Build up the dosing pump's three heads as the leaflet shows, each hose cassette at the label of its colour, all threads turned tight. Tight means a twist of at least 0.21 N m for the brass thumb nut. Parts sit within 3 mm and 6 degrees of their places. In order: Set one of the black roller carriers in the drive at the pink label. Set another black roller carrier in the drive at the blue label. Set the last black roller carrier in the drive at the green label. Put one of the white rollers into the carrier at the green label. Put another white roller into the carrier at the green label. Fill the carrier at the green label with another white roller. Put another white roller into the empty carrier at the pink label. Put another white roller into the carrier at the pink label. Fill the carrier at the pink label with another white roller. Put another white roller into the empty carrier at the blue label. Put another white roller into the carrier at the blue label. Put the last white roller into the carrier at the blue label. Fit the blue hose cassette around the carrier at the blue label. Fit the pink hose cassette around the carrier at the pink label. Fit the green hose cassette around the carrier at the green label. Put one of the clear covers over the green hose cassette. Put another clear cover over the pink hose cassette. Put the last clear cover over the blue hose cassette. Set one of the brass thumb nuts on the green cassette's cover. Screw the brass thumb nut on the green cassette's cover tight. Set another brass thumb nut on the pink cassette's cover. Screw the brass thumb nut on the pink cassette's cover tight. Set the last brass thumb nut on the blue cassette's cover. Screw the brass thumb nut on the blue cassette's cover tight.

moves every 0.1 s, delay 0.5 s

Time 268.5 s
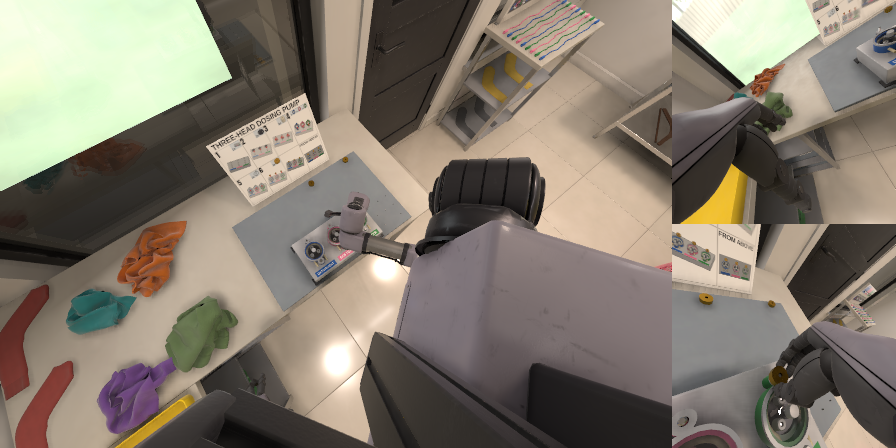C572 R520705332500600500531500595014t511532624i522564626m505557623r488543555l472540551e584645270 L463678188500600500577500437096t515512623i526395624m505394625r484394622l460398603e558637155

Rt516529486i498476490
hold
hold
Rt509515495i499488496
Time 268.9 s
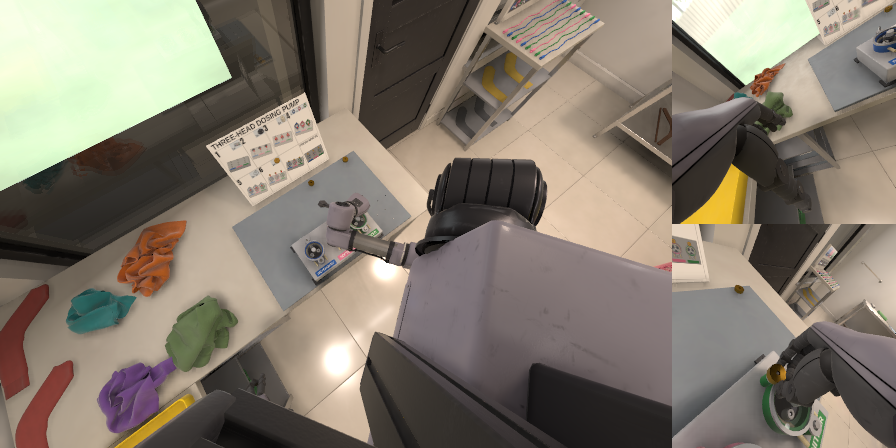C572 R520705332501600500561499579009t510535623i522565626m505553621r488543555l472540551e575648271 L463678187500600499578500437096t515512623i526395624m505394625r484394622l460398603e558637155

Rt500501500i500500501
Rt500499500i500501500
Rm500501500
Rt502500500i500500499m500502500
Rt502499500i500501500
Rt503495500i500505500m500507501r500500501
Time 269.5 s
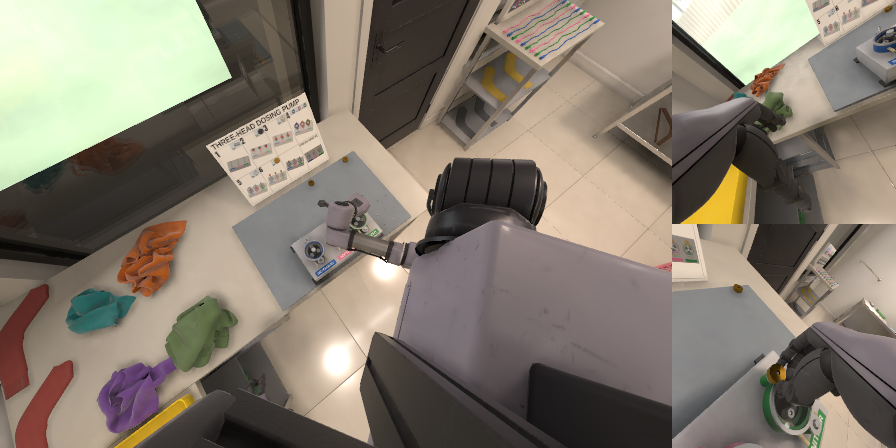C572 R520705331501600499561500579010t509535623i522566626m505554622r488543555l472540551e575648272 L463678187500600499578500437096t515512623i526395624m505394625r484394622l460398603e558637155

Rt506490500i501507499m500515502r500498505l500499504
Rt507486500i501507499m500521503r500497506l501498506
Rt504492501i500503500m500520503r500498506l501498507
Rt501497501i500499500m500506502r500500505
Rm500498501r500500504l500500503
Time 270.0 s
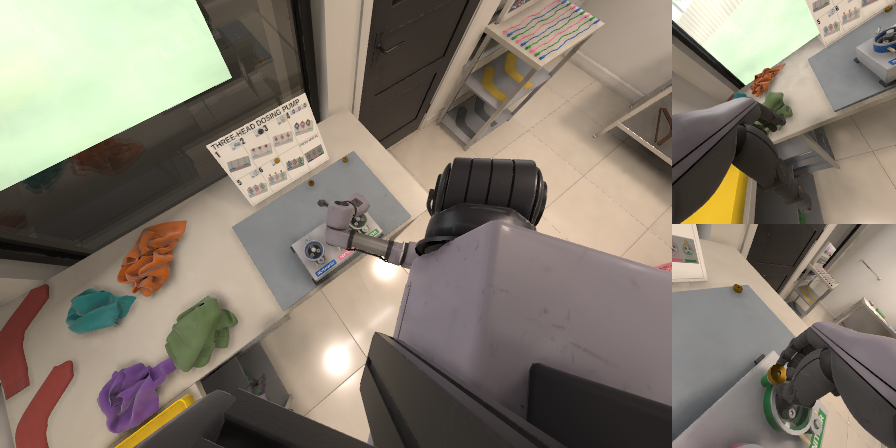C572 R520705332501600499562500579014t508533623i522568626m505555622r488543555l472540551e574648272 L463678187500600499578500437096t515512623i526395624m505394625r484394622l460398603e558637155

hold
hold
Rm500499500
hold
